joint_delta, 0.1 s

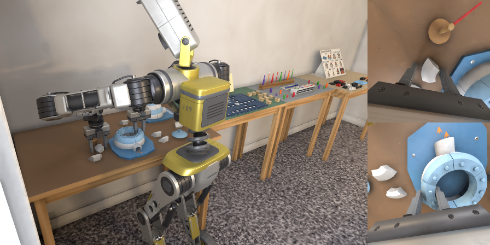R joints 81 10 -106 102 -102 75 -76, 337 23 58, 0 0 -100, 15 99 0, 32. L joints 72 54 -103 109 70 -68 52, 382 232 13, 0 0 -100, -13 -99 0, 57. Torso joints 402. Base. Camera -666 698 701, 64 -63 -44, -69 -73 5

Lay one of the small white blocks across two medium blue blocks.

R496499497496496497499495 L500500500500500500500473 B500500500
